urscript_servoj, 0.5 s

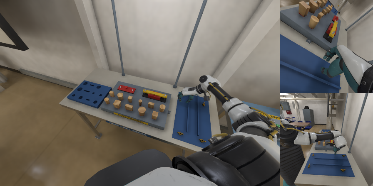R joints 1 61 76 94 -67 -66, 380 -524 31, 0 -1 -100, 70 71 0, 29, tips 15 25 124, 24 69 125, 6 69 125, -10 40 66, -22 39 60. Torso joints 448. Base. Head -23 49. Camera 62 -29 673, 61 -26 -75, -39 -92 0
servoj([0.0260, 1.0581, 1.3250, 1.6476, -1.1625, -1.1580])
rq_move(178)
set_thumb([0.015, 0.025, 0.124])
set_index([0.024, 0.069, 0.125])
set_middle([0.006, 0.069, 0.125])
set_ring([-0.010, 0.040, 0.066])
set_little([-0.022, 0.039, 0.060])
set_torso([0.448])
set_base([0.000, 0.000, 0.0000])
set_head([-0.3981, 0.8504])

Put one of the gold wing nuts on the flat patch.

servoj([0.0068, 1.0689, 1.3582, 1.6475, -1.1459, -1.1344])
rq_move(177)
set_thumb([0.015, 0.024, 0.124])
set_index([0.024, 0.069, 0.126])
set_little([-0.021, 0.039, 0.060])
set_base([0.005, -0.083, 0.0829])
set_head([-0.3954, 0.8508])
